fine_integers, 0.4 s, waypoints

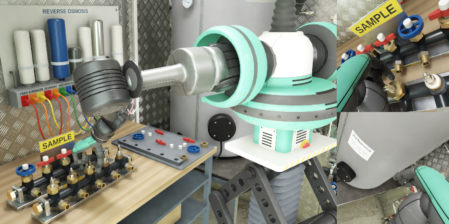R 264 -355 486, -1 0 -100, 88 -48 -1, 96, tips 15 -12 123, 21 106 124, 4 106 125, -13 107 122, -28 104 102. L 387 422 87, 0 -1 -100, -81 -59 0, 29, tips 15 -16 124, 15 -77 125, 6 -44 74, -10 -40 66, -21 -39 59. Base. Camera -505 753 597, 77 -56 -32, -58 -81 1
26379,-35454,48621,-26924,-16031,117,9600,1496,-1203,12307,2111,10565,12424,395,10634,12532,-1254,10670,12162,-2816,10437,10222,38653,42192,8730,27938,-14274,45,2921,1511,-1614,12428,1515,-7716,12541,611,-4353,7437,-1011,-4001,6597,-2124,-3919,5943,0,0,0

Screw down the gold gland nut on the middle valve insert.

26440,-35478,48599,-26916,-16027,116,9600,1492,-1201,12307,2112,10563,12425,393,10631,12533,-1256,10666,12163,-2816,10434,10224,38729,42257,8786,31421,25,-102,2922,1505,-1681,12426,1518,-7685,12538,613,-4394,7358,-1024,-4017,6512,-2096,-3910,5948,10,3,-2
